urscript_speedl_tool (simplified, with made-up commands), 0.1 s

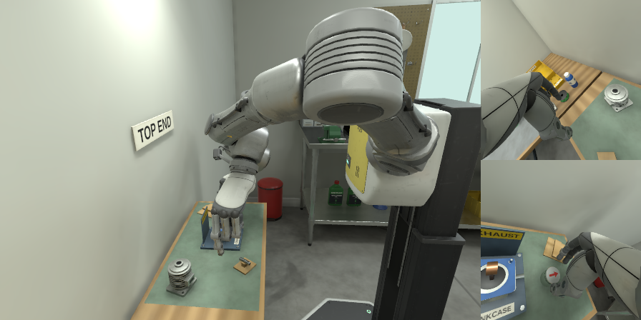R -49 455 830, -1 100 2, -69 -2 72, 52, tips 13 17 134, 26 85 136, 6 85 135, -11 43 71. L -39 356 493, 0 100 0, 38 0 93, 43, tips 12 -10 134, 16 -90 136, 7 -47 80, -11 -43 71. Base. Camera 522, -1 33 94, 100 3 0

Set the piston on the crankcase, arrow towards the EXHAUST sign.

right: speedl(in_tool([0.000, -0.001, 0.009, 0.00, 0.00, 0.00]), a=5)
right: rq_move(127)
right: set_thumb([0.000, 0.000, 0.000])
right: set_index([0.000, 0.000, 0.000])
right: set_middle([0.000, 0.000, 0.000])
right: set_ring([0.000, 0.000, 0.000])
left: speedl(in_tool([0.000, 0.000, 0.000, 0.00, 0.00, 0.00]), a=5)
left: rq_move(152)
left: set_thumb([0.000, 0.000, 0.000])
left: set_index([0.000, 0.012, 0.000])
left: set_middle([0.000, 0.000, 0.000])
left: set_ring([0.000, 0.000, 0.000])
set_base([0.000, 0.000, 0.00])
